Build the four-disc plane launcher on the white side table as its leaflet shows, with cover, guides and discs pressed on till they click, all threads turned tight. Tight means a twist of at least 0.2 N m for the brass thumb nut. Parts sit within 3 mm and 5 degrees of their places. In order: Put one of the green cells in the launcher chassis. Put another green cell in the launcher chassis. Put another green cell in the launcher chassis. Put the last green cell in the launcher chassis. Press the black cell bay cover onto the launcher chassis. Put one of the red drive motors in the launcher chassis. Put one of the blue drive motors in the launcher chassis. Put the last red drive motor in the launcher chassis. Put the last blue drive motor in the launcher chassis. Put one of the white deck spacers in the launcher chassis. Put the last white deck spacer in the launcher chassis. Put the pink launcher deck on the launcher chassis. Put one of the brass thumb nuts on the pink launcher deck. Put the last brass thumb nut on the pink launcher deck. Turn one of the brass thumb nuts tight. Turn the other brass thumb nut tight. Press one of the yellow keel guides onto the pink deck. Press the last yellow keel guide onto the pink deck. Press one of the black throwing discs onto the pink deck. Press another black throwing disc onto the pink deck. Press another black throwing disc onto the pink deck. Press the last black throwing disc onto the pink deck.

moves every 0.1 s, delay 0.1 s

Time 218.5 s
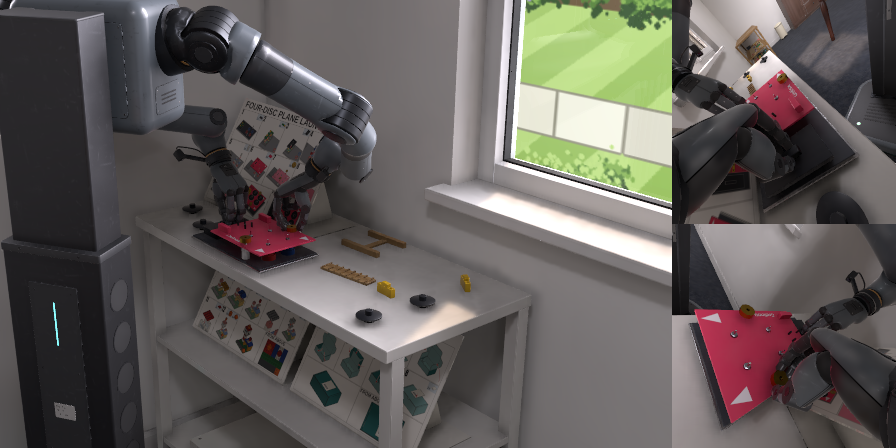C519 R476686791498600501404498528018t516527623i525562624m506560624r487540565e507602710 L437691812500600500437500577009t516467623i524443625m506442625r486457556e353612792

R501500500500504500500r500500497
R502500500500511500500t505527490i499484494m500487493
R502500500500516500500t505530488i499482493m500485492r500500497e501501485
R502500500500518500500t506530488r500500497 L500504501
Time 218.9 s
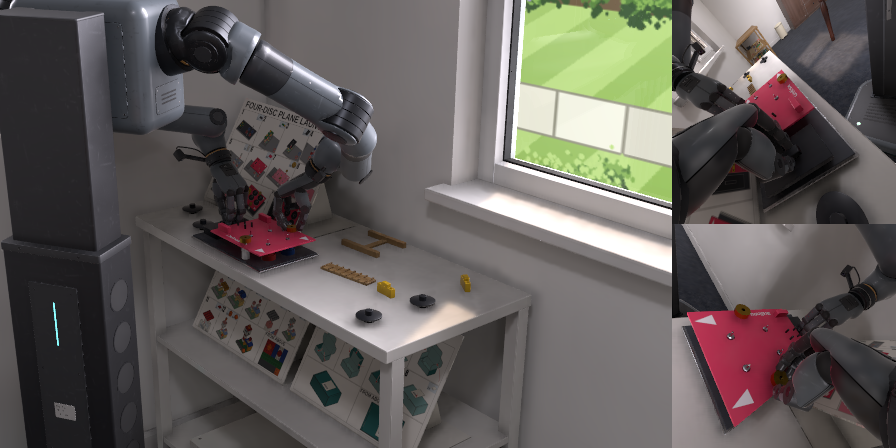C519 R476686791498600501406498535017t515528623i525562624m506560624r487541562e508601708 L437691812500600500437500577009t516467623i524443625m506442625r486457556e353612792

R502500500500518500500
R502500500500518500500t509529488r500501497
R502500501500518500500
R502500501500518500500
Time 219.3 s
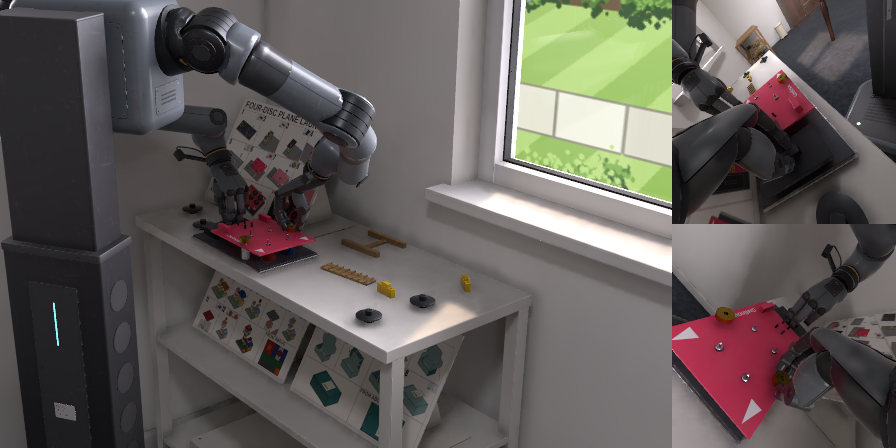C519 R476686791498600501420498560016t513529622i525562624m506561624r487541558e508601702 L437691812500600500437500577009t516467623i524443625m506442625r486457556e353612792

R502500501500519500500t509528489m500483491r500501499
R503500502500519500500
R503500502500519499500
R504501502500519499500
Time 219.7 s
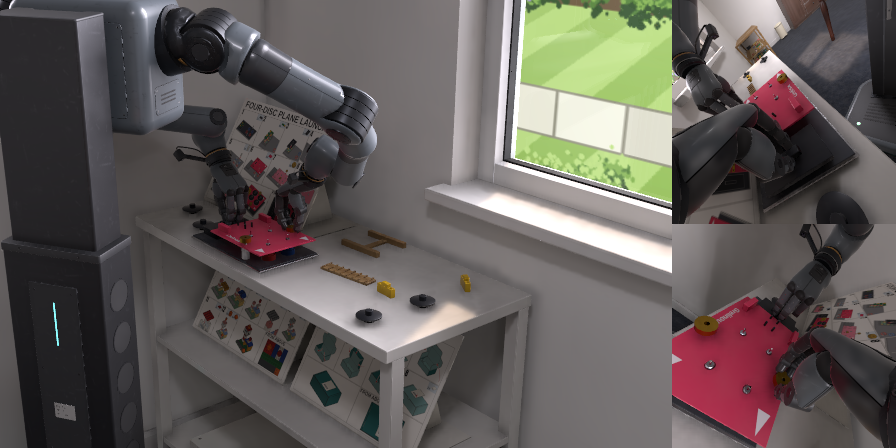C519 R476686791498600500438499578016t513529622i525560624m506562624r487542557e510599698 L437691812500600500437500577009t516467623i524443625m506442625r486457556e354612792

R504500502501515500500
Rt511529489i499485494m500482491r500501500
R504500502500503500500
hold
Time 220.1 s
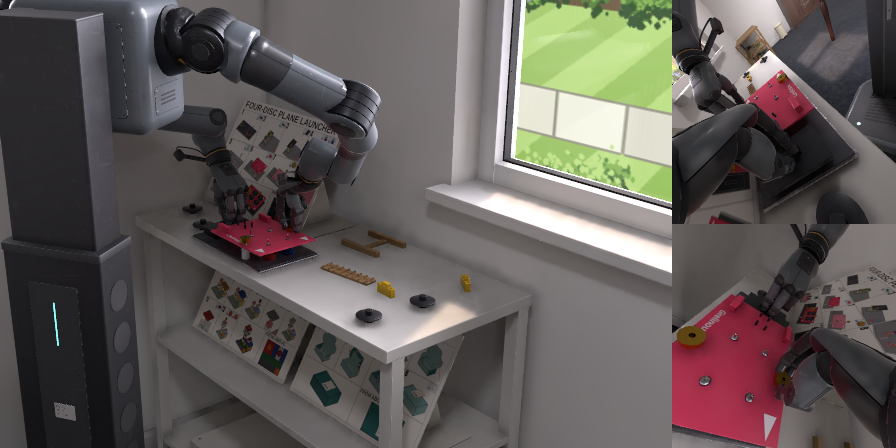C519 R476686791498600501451498587016t513529622i525560624m506562624r486543557e511596697 L437691812500600500437500577009t516467623i524443625m506442625r486457556e354612792

hold
Rt506515496i499493497m500490496
Rt499500500i500499500m500499500
Rt500499500i500501500m500501500
Rt500499500i500502500m500501500
Rt501498500i500502500m500501500
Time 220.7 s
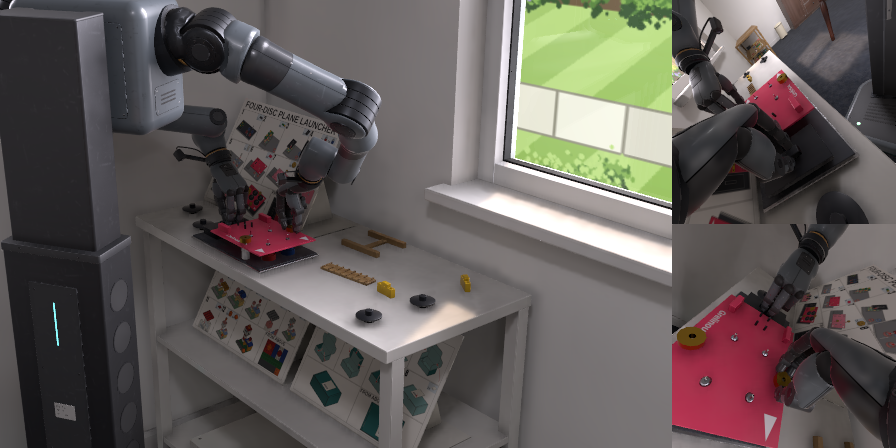C519 R476686790498600501451499587020t512527622i525561624m506565625r486543557e511595697 L437691812500600500437500577009t516467623i524443625m506442625r486457556e354612792

Rt501497500i500502500m500502500
Rt502493500i501508499m500508499r500498504 L499504501
Rt503496501i501509500m500507500r500497506
Ri501509500r500498507
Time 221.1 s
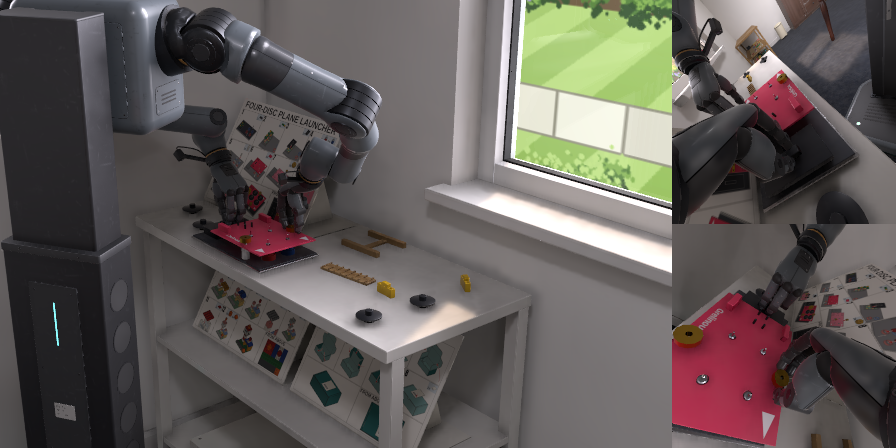C519 R477686791499600501452499588030t514522622i525568624m506569624r487542559e511595697 L437691812500600500437500577009t516467623i524443625m506442625r486457556e353612792

Rt502500501i500503501m500501500r500499506
R499496501
R498487501t501500500i500498500
R498480501500499500500r500500501
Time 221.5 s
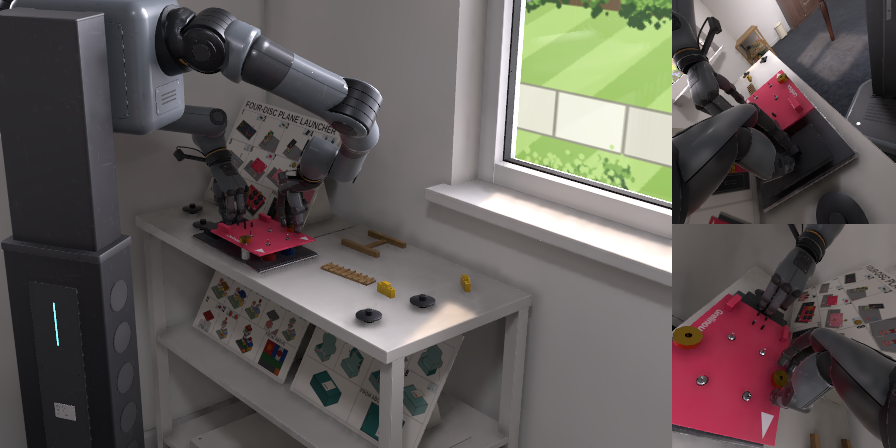C519 R477686791499600501452499588035t516521624i526573625m506572625r487540565e512595697 L437691812500600500437500577009t516467623i524443625m506442625r486457556e353612792

R499476500r500500501 Lt503482494m500508497
R499481500
R499491500
R499499501500499501500
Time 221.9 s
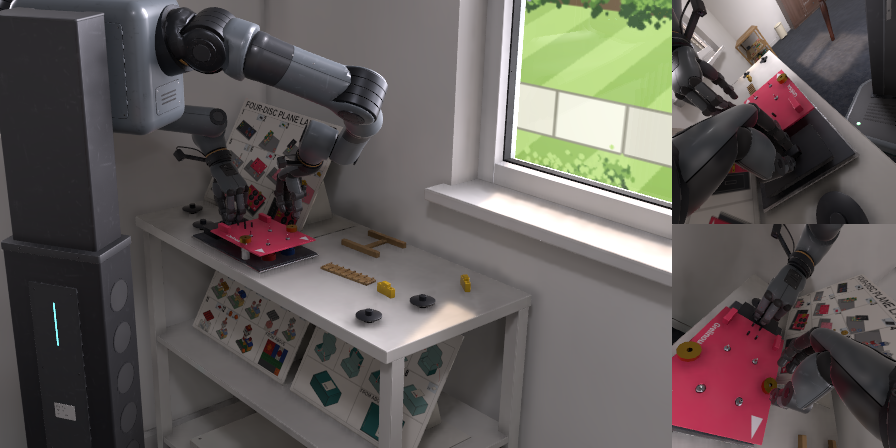C519 R476676791499600501451499587034t516521623i526572625m506572624r487540566e514589696 L437691812500600500437500577009t517467623i524443625m506442625r486457556e353612792

hold
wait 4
R500501501
R501501501
hold
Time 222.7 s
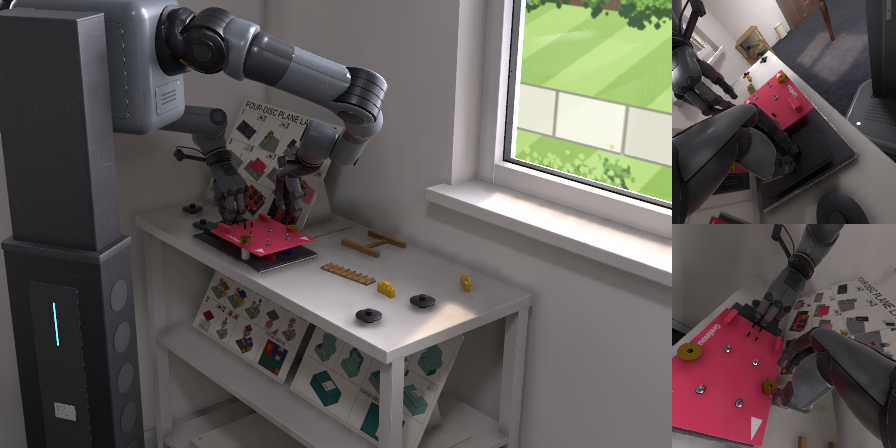C519 R476676791498600501450498587034t516521623i526572625m506572624r487540567e514589696 L437691812500600500437500577009t517467623i524443625m506442625r486457556e353612792

hold
hold
Re502494504
Re506484510
Re507480516
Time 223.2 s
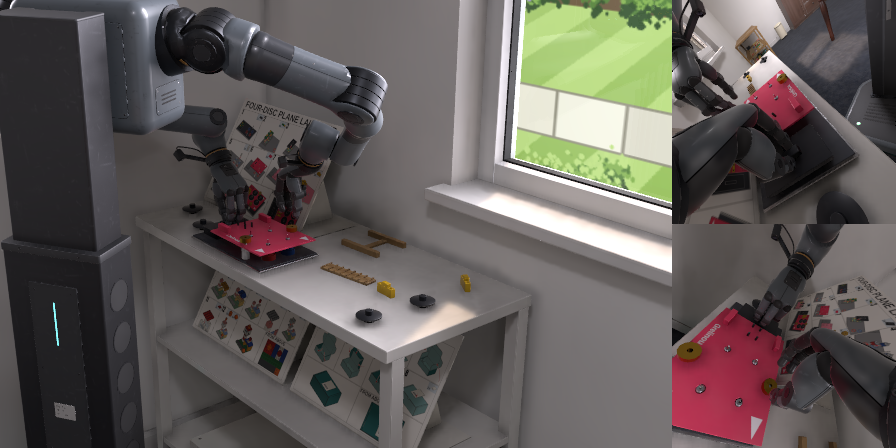C519 R476676791498600501450498587034t516521623i526572625m506572624r487540567e514588697 L437691812500600500437500577009t517467623i524443625m506442625r486457556e353612792

R500500501e506481516
R501500501e505481514
R501500500e504482514
R501500500500501500500e503483513
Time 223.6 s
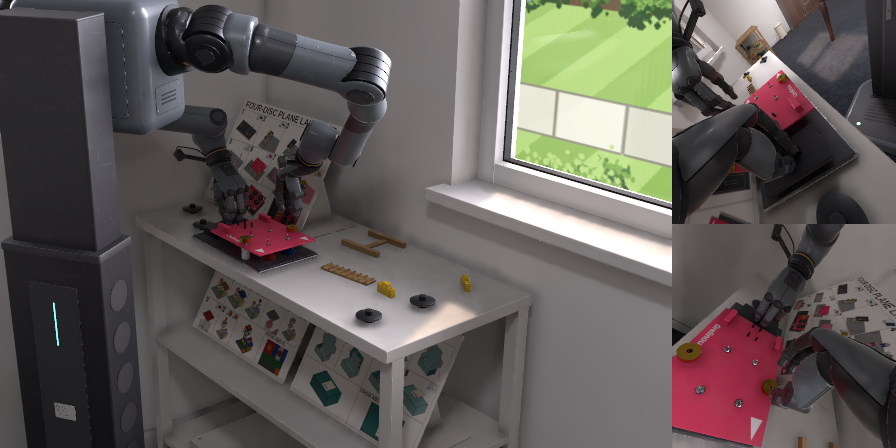C519 R476676791498600501450498587034t516521623i526572625m506572624r487540567e517580703 L437691812500600500437500577009t517467623i524443625m506442625r486457556e353612792

Re502486512
R501500501e501489511
Re501489509
hold
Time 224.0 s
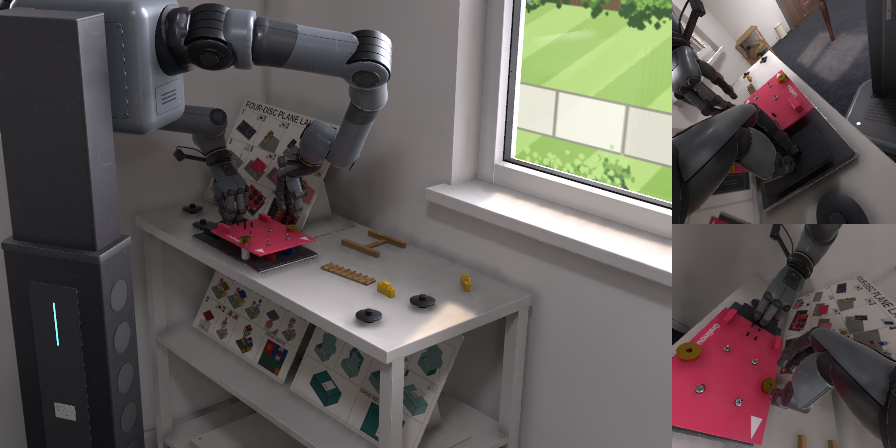C519 R476676791498600501451498587034t516521623i526572625m506572624r487540567e518573708 L437691812500600500437500577009t517467623i524443625m506442625r486457556e353612792

Re500494507
hold
hold
hold
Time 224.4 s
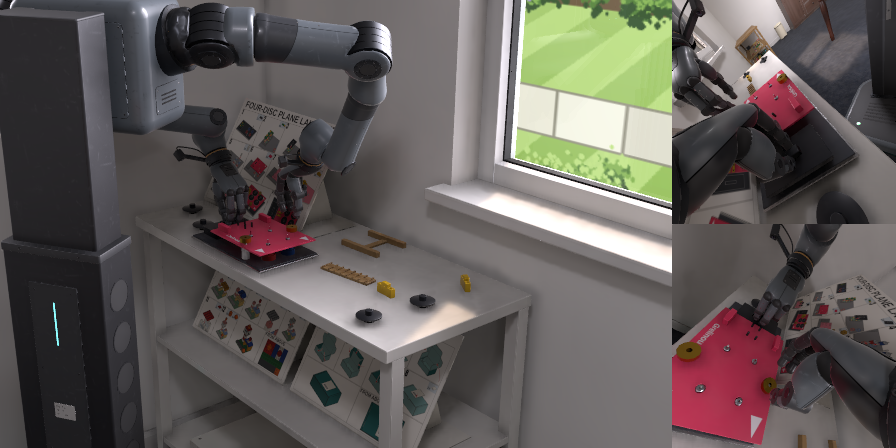C519 R476676791498600501450498587034t516521623i526572625m506572624r487540567e518570711 L437691812500600500437500577009t517467623i524443625m506442625r486457556e353612792

R497500499500495500500t500499500i500501500m500501500
R495499497500490500500
R492500494500484500500
R489500492500478500500
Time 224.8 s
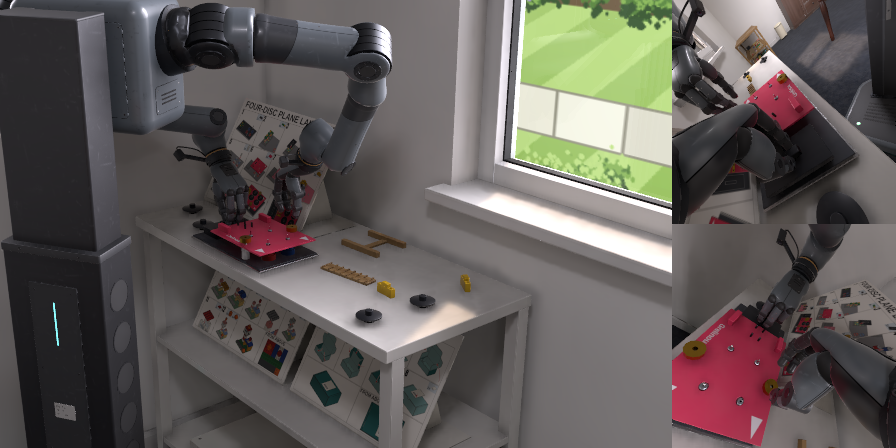C519 R475676790498600501444498583035t516521623i526573625m506572624r487540567e518571710 L437691812500600500437500577009t517467623i524443625m506442625r486457556e353612792

R486500489500473500500
R485500488500469500500
R484500488499468500500
R483501488499468500500
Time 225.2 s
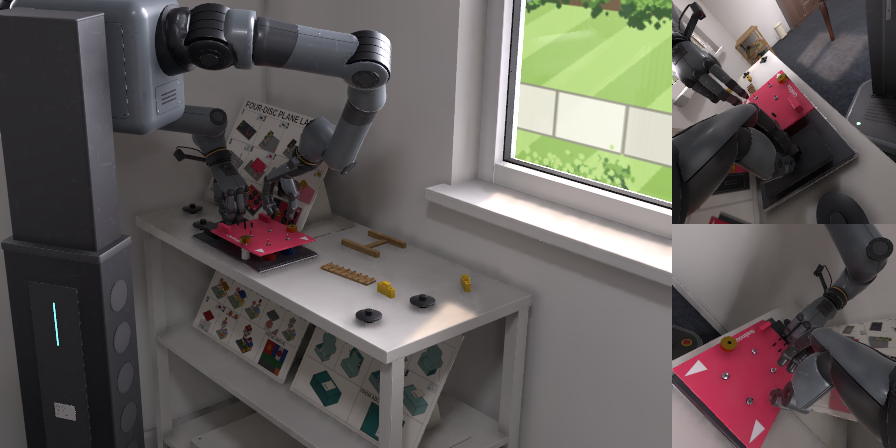C519 R469676786498600502417498556036t516520623i526573625m506573624r487540567e518575709 L437691812500600500437500577009t517467623i524443625m506442625r486457556e353612792

R484501488500468499500
R484500487500467500500
R485500487499467500500e496500522
R485500487499468500500e495501523
